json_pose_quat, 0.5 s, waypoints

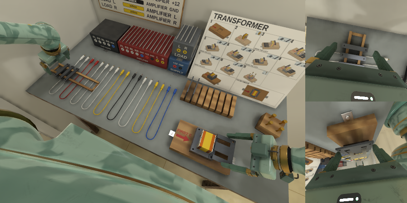R 330 -160 78, 0 71 -71, -100 0 0, 95. L 398 678 58, 3 42 -91, 100 -6 0, 110. Base. Head 25 60. Camera 128 29 575, 46 22 -86, 43 -90 0
{"right": {"position": [0.330, -0.160, 0.078], "rotation": [0.270, -0.655, 0.651, 0.272], "gripper": 0.095}, "left": {"position": [0.398, 0.678, 0.058], "rotation": [0.148, -0.709, -0.671, -0.159], "gripper": 0.110}, "base": [0.000, 0.000, 0.000], "head": [0.442, 1.039]}

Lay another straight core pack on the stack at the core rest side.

{"right": {"position": [0.329, -0.155, 0.075], "rotation": [0.271, -0.655, 0.651, 0.272], "gripper": 0.085}, "left": {"position": [0.398, 0.684, 0.039], "rotation": [0.149, -0.707, -0.673, -0.159]}, "head": [0.444, 1.037]}
